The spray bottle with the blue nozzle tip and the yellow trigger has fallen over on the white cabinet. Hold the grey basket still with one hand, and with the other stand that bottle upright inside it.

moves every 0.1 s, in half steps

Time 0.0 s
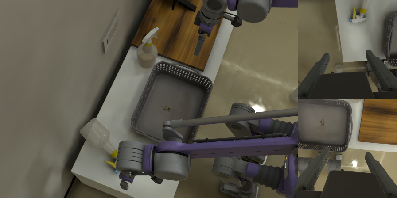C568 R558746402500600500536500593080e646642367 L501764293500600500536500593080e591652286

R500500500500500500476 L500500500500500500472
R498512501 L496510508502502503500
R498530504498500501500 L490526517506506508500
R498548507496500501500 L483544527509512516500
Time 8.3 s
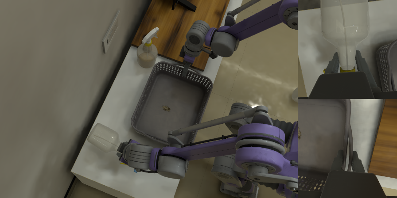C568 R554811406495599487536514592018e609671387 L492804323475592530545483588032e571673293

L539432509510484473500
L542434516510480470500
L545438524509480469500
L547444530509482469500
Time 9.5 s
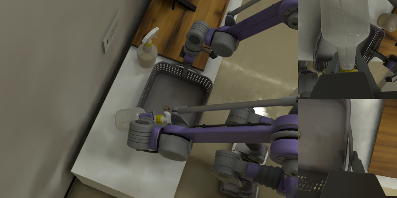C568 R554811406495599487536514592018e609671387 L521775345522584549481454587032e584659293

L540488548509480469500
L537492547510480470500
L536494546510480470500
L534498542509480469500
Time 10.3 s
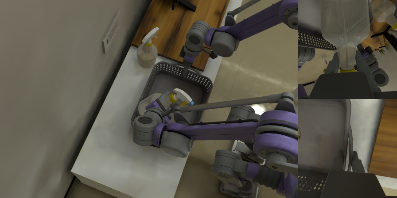C568 R554811406495599487536514592018e609671387 L535774364539561569437463568032e578666297

L520512530509480469500
L517514527509480469500
L516516525509480469500
L513520521510482470500
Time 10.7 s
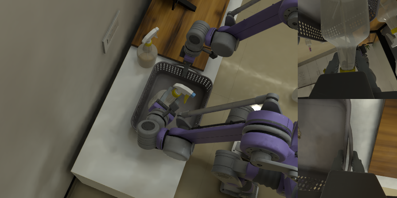C568 R554811406495599487536514592018e609671387 L539777370541546579420476555032e573673300

L510522517510482470500
L508526514509480469500
L507528512509480469500
L504530509508484474500
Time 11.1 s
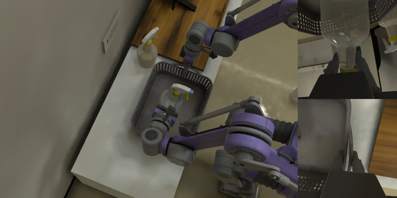C568 R554811406495599487536514592018e609671387 L541782373538530588409492542032e567683302

L502532506506488481500
L501538504502492489500
L501538502
L500530500
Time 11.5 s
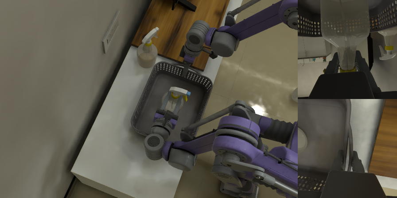C568 R554811406495599487536514592018e609671387 L542790374535524591407500536032e563692303

L500520500
hold
hold
hold
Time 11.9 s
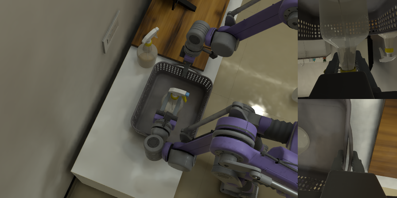C568 R554811406495599487536514592018e609671387 L541792374535524591407500536033e562694303

L502506499500502500520
hold
L500506500498500501500
L500506500
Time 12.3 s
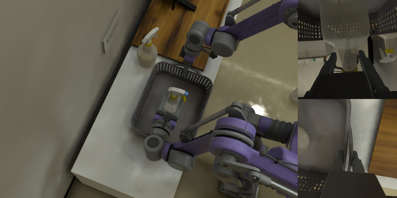C568 R554811406495599487536514592018e609671387 L541792374535524591407500536052e562695303

hold
hold
L496496491
L491492474
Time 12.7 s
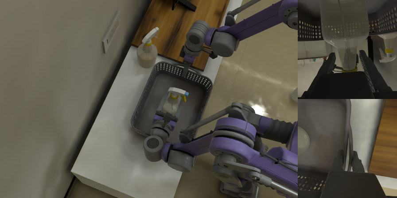C568 R554811406495599487536514592018e609671387 L541792373535524590407500536053e562694303

R500500500500500500538 L485488459
L478484447
L474478434
L471472427
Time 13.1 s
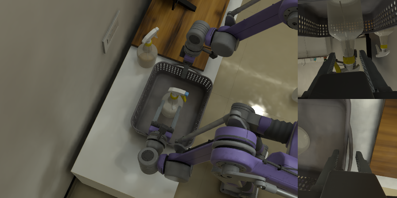C568 R554811406495599487536514592044e609671387 L536788360535525590407500536053e561692296

L472464428
L477460438
R500490503 L482460451
R501472504 L484464465
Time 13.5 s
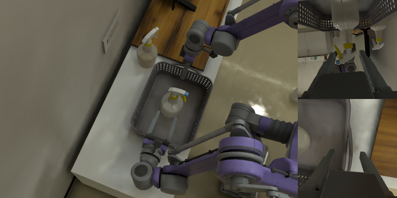C568 R554809407495599487536514592056e609671387 L531780348535525590407500536053e563685289

R503450508 L492474479
R504434509 L496488491
R504428509
R504424509
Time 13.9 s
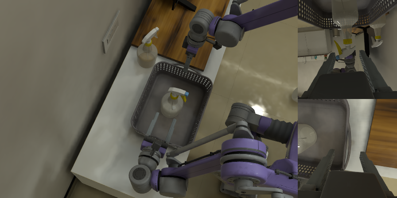C568 R555795408495599487536514592056e616662384 L530777346535525590407500536053e564683287

R504428509
R503438508
R502460506
R501482502
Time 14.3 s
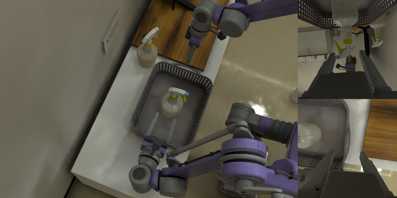C568 R556784410495599487536514592056e624655381 L531777346535524590407500536053e563683288

R500496500
hold
hold
hold
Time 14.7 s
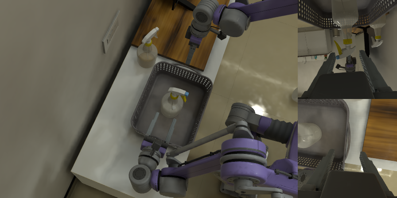C568 R556783410495599487536514592056e624655381 L531777346535524590407500536053e563683288

hold
hold
hold
hold
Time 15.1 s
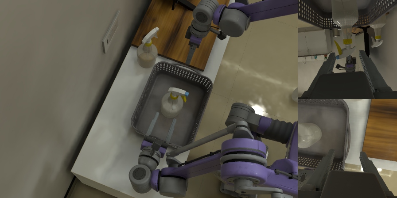C568 R556783410495599487536514592056e624655381 L531777346535524590407500536053e563683287

done
